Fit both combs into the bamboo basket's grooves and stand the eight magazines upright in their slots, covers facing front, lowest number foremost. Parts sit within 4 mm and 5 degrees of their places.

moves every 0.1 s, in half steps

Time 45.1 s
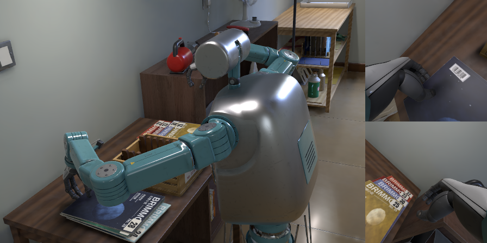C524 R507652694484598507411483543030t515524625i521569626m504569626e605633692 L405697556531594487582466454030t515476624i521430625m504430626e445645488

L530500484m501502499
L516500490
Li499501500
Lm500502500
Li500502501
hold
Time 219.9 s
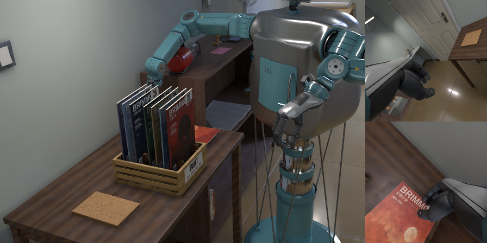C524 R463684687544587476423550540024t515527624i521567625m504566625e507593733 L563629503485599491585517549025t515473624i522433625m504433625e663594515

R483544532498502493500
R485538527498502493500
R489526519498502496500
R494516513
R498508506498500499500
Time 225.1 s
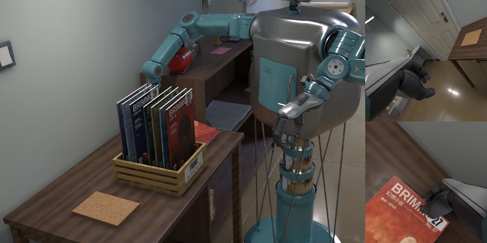C524 R464685689548584474426554540003t515540622i521558624m504559624e508594733 L562629503485599492585517549025t515473624i522433625m504433625e663594515

R527406487502500501500
R534404482502500501500m500495498
R541406477503500503500
R546408474502500504500t501509498
R552412471
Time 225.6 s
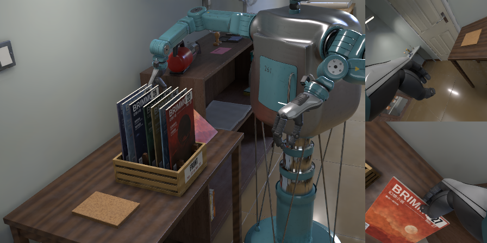C524 R473660684545586475425551541001t515541622i520556624m504557624e516590741 L562629503485599492585517549025t515473624i522433625m504433625e663593515

R555418470503500503500m501495498
R556424469503500503500t501510496i500493498
R553430469503498505500t501511496m500495498
R548432472505498507500
R541434474506500508500
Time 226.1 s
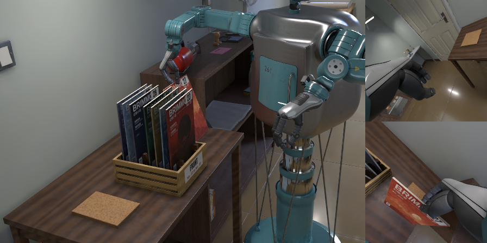C524 R487640676540589478421546542000t515541623i521556624m504556623e518587743 L563629503485599491585517549025t515473624i522433625m504433625e663593515

R533438473506500508500t501513496
R526440470508498512500
R517438468511498515500e470458464
R513440464514498517500t501514495i500492498m501495499
R507440461514498520500
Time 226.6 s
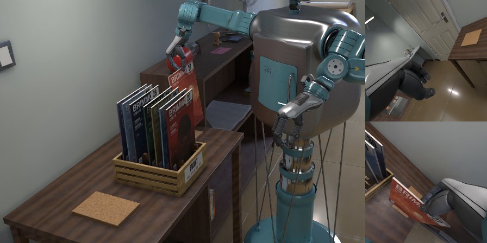C524 R493624668528595487416531545000t515541624i521556624m504556623e511578735 L562629503485599491585517549025t515473624i522433625m504433625e663593515

R504444456514498520500
R502448454513498522500t501515494i499491496m500493497e471440433
R503454457514496520500e481436433
R501460462513498519500e493432441
R501468469510498513500e502440452
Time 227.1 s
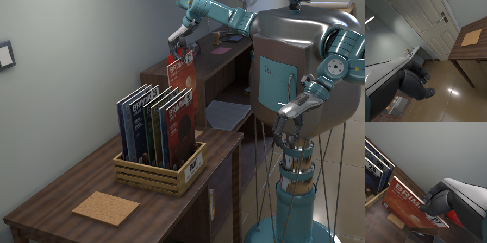C524 R493611657509600500411508545000t515541624i521556624m504555624e505562718 L562629503485599491585517549025t515473624i522433625m504433625e663593515

R501474477508498509500e507450464
R499482486505500507500e508464475
R499490492503500505500e507476485
R501496496e507484492
R500498497e507488498
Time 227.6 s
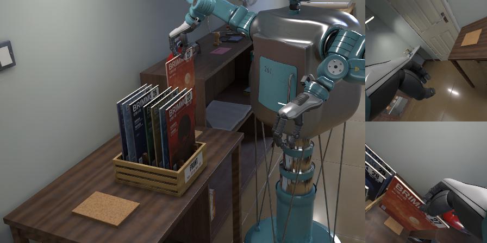C524 R493607654502600505411500545000t515541624i520556624m504555624e507553712 L563629503485599491585517549025t515473624i522433625m504433625e663593515

Re506492500
R500498500
hold
hold
hold
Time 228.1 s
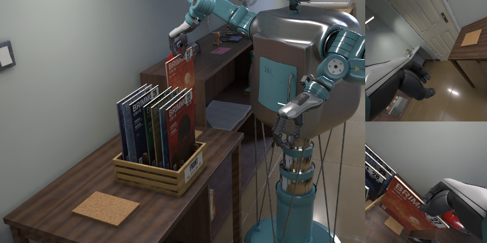C524 R493607654503600504411500545000t515541624i520556624m504555624e507552712 L562629503485599491585517549025t515473624i522433625m504433625e663594515

Re506490500
R498500496500498500500
R496498489e505486488
R491498479500498500500e503484481
R486496470502496501500
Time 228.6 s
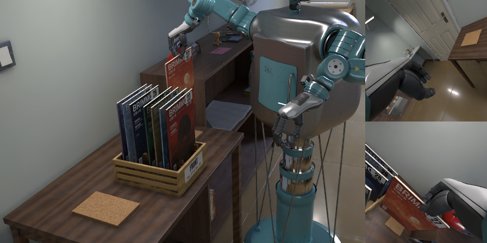C524 R492607651502600505410500544000t515541624i520556624m504555624e508549710 L563629503485599491585517549025t515473624i522433625m504433625e663593515

R481498457t500515494i500491497m500494498
R475498444500496500500
R468500430500496500500
R463500420500496500500
R458500411
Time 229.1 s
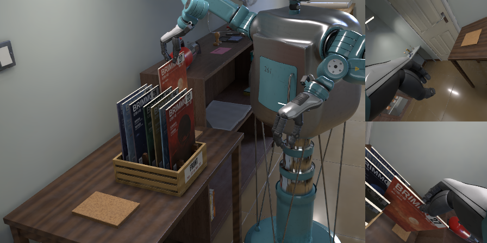C524 R485607635503600506409500541000t515541624i521556625m504555625e505548694 L562629503485599491585517549025t515473624i522433625m504433625e663593515

R453500407e494502413
R453500407499498502500e498506411
R456500410e501512413
R460500418e504516419
R462500428e506518429
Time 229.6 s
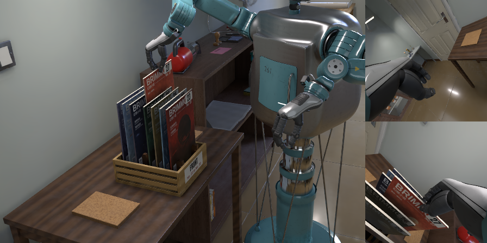C524 R473607611502600506408500540000t515541624i521556625m504555625e505550670 L562629503485599491585517549025t515473624i522433625m504433625e663593515

R470500443
R478498455
R485498471
R492500482
R495500490
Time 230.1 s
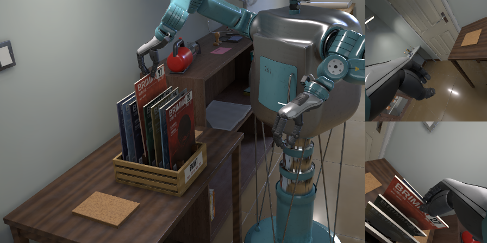C524 R467607600502600506408500540000t515541624i521556625m504555625e506554659 L562629503485599491585517549025t515473624i522433625m504433625e663593515

hold
hold
hold
hold
R497500500
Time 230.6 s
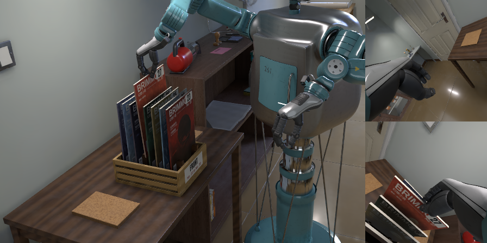C524 R467607600502600505408500540000t515541624i521556625m504555625e506554658 L562629503485599491585517549025t515473624i522433625m504433625e663593515

R496502502501502498500
R496504502
R496504502
R496502502
R496504502501502498500t499515494m501493496
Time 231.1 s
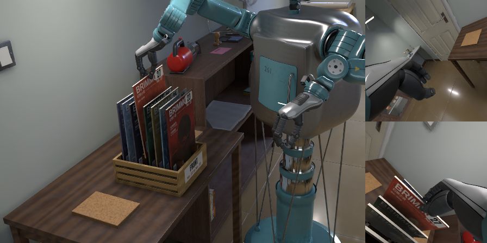C524 R466608600503600506408500540000t515541624i521556625m504555625e506555658 L562629503485599491585517549025t515473624i522433625m504433625e663593515

R496506502
R497508500
R498508499
R500510500
R500510500
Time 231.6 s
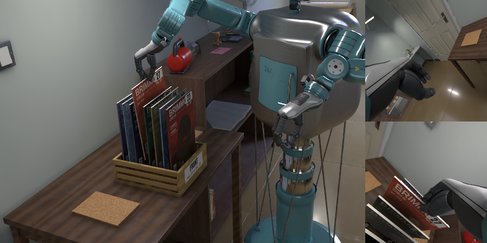C524 R465611600503600507409500541000t515541624i521556625m504555624e505557657 L563629503485599491585517549025t515473624i522433625m504433625e663593515

R500510500
R500510500
R500508497
R498506496
R497504492
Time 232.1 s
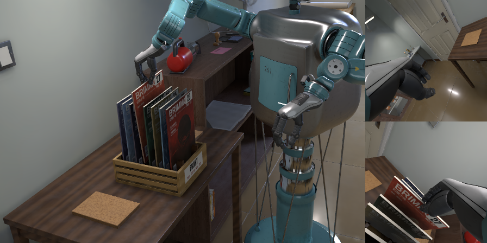C524 R465614600503600507409500541000t515541624i521556625m504555624e505558657 L562629503485599491585517549025t515473624i522433625m504433625e663593515

R495504490
R496504489
R498502490
R497502492
R495504493
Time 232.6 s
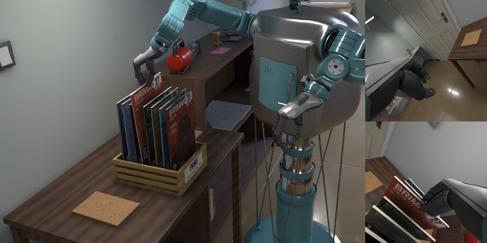C524 R464615597503600507409500541000t515541624i521556625m504555624e505560654 L562629503485599491585517549025t515473624i522433625m504433625e663593515

R497508495
R500510497
R500508500
R500506500
hold
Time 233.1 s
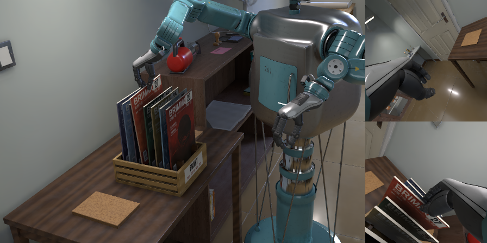C524 R463617597503600507409500541000t515541624i521556625m504555624e505561653 L562629503485599491585517549025t515473624i522433625m504433625e663593515

hold
hold
R503506500500498506500t499512495i499493497m500494497
R507514501504494511500t499510496i499495498m500495498
R509522502506492518500t499509497i500496498
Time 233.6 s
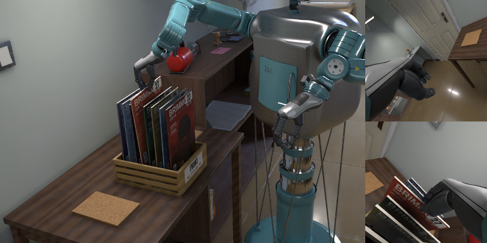C524 R464619597499600508408496539000t514541624i520556625m504555624e505561654 L562629503485599491585517549025t515473624i522433625m504433625e663593515

R510526504504492522500t499508497i500496499m501496498
R510530501504492520500t499507498i500496499
R507528501504494514500i500496499
R504522501503496508500t499506498m500497498
R502514501i500497499
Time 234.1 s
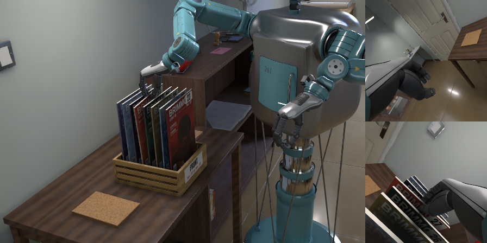C524 R465626597484598511408481533000t514540624i521556625m505555625e505562653 L562629503485599491585517549025t515473624i522433625m504433625e663593515

R500508500e494512500
Rm500497499
hold
hold
R502500504497500500500t500504499i500497499m500497499
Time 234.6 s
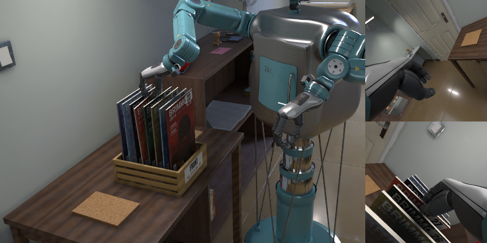C524 R465627597483598511408480533001t514541624i521557625m504556625e504564653 L563629503485599491585517549025t515473624i522433625m504433625e663593515

R505500510496500502500t500503499i500498499m500498499
R508500515495498503500t500502499i500499499
R508498518492498503500m500499500
R507496517t500502500
R505496512496500502500t501502500i500499500
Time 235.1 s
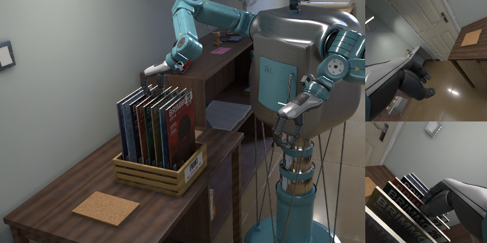C524 R467627601481598506408480533002t514539624i521557625m504556625e502562659 L562629503485599491585517549025t515473624i522433625m504433625e663593515

R505498507t501501500i500500501
Rm500500499
hold
Rt500503499i500498499m500499499
Rt500504499i500497499m500498500
Rt501508497i500495498m500497499
Rt501514495i499492497m500495498
R500500500500498500500t502516494i499490496m500495498
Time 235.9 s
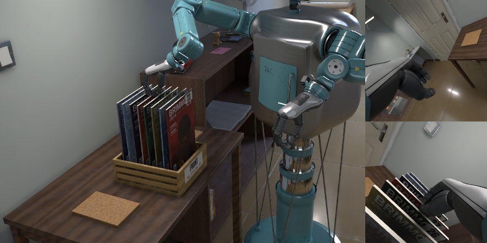C524 R468627601481598505408480533000t515541624i521556625m504555625e502561660 L563629503485599491585517549025t515473624i522433625m504433625e663593515

R500500500499494502500
R500500500499488502500m501495498
R499500502500486500500t501514495
R500500500500490500500
hold
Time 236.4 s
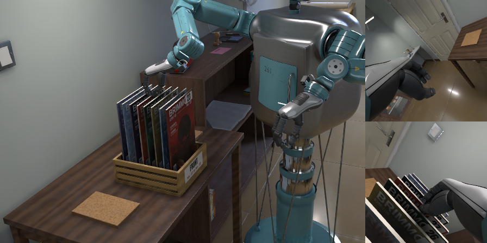C524 R468627602480598503405480525000t515541624i521557625m505554625e501561663 L562629503485599491585517549025t515473624i522433625m504433625e663593515

hold
hold
Rt500511496i500493497m500497498
Rt500504499i500497499m500499500
Rt500499500i500501500m500501500
Rt500499500i500501500m500501500
Rt500498500i500501500m500502500
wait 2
R499498502m500499500
R499494502m500499500
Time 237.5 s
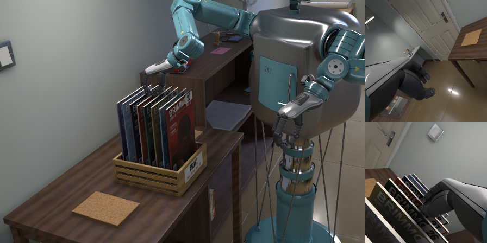C524 R467626602480598503405480525004t515538624i521559625m505557625e501561663 L563629503485599491585517549025t515473624i522433625m504433625e663593515

R500486500
R500478500
R500476500t500499500m500501500
R500482500t500498500i500499500
R500490500
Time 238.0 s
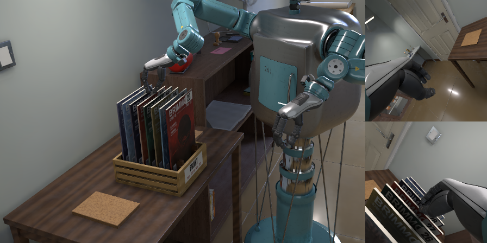C524 R468621601480598503405480525005t515537624i521559625m505557625e502559664 L563629503485599491585517549025t515473624i522433625m504433625e663593515

Rt500498500
Rm500501500
hold
R500498500
R500492500e506490500
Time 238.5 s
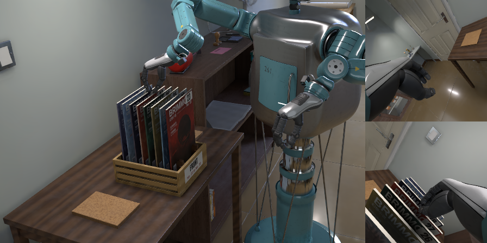C524 R467621601480598503405480525007t515536624i521558625m505558625e502558664 L562629503485599491585517549025t515473624i522433625m504433625e663593515

R500484503500498500500
R500472513501492498500
R499462528501484498500
R498462554501476498500
R497468580501468498500
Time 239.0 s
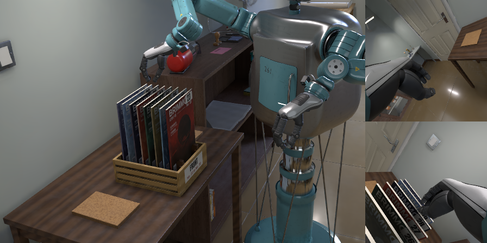C524 R467613610480598501403480511007t515536624i521558625m505558625e502553675 L563629503485599492585517549025t515473624i522433625m504433625e663593515

R496480602501464498500e500494648
R497492616501462498500e511512665
R499496621501462498500e522536670
R499496621503462497500e537558669
R499496615503464497500e545582655
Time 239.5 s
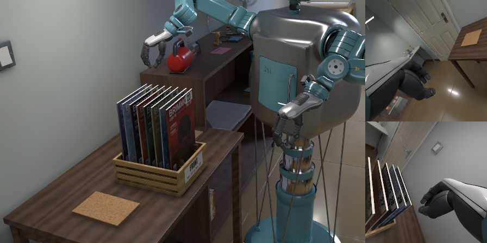C524 R467610641482598495405481476007t515536624i521558625m505558625e506560718 L562629503485599492585517549025t515473624i522433625m504433625e663593515

R498498607501466498500e552598632
R496498594501470498500
R496498581501474498500
R498498564501480498500
R499498550501486498500
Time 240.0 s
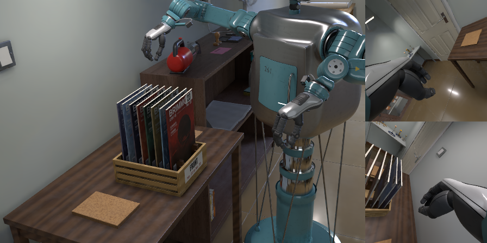C524 R466609662484598491413482454007t515536624i521558625m505558625e519582744 L563629503485599492585517549025t515473624i522433625m504433625e663593515

R500498534503490500500
R499498520503494500500
R498500509
hold
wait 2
Rt500494500i500506500m500506500
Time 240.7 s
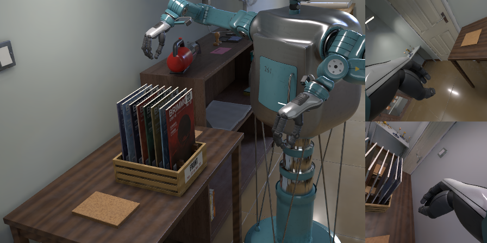C524 R466609666485598491415482450007t515536624i521558625m505558625e522587747 L563629503485599491585517549025t515473624i522433625m504433625e663593515

Rt500488500i500511500m500512500
Rt500484500i500516500m500516500
Rt500483500i500517500m500516500
hold
hold
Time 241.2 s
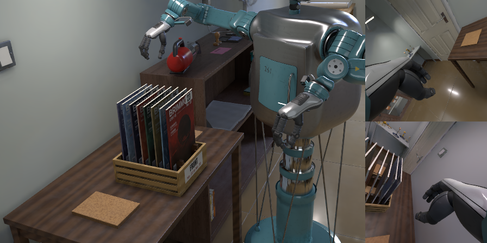C524 R466609666485598491415483450045t515517624i521577625m504577625e522586747 L563629503485599491585517549025t515473624i522433625m504433625e663593515

hold
hold
hold
hold
hold
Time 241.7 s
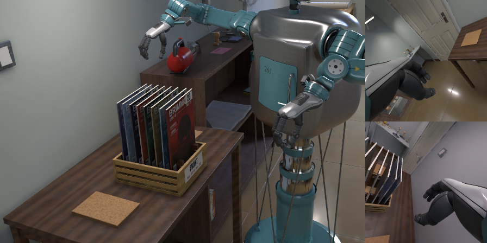C524 R466609666485598491415483450050t515514624i521579625m504579625e522586747 L563629503485599491585517549025t515473624i522433625m504433625e663593515

hold
hold
hold
hold
hold
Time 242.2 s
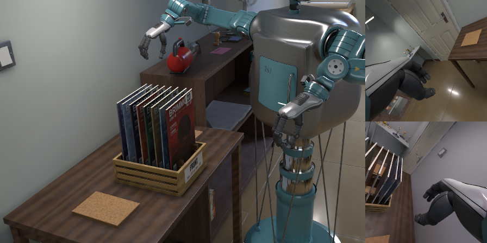C524 R466609666485598491415483450050t515514624i521580625m504579625e522586747 L563629503485599491585517549025t515473624i522433625m504433625e663593515

done
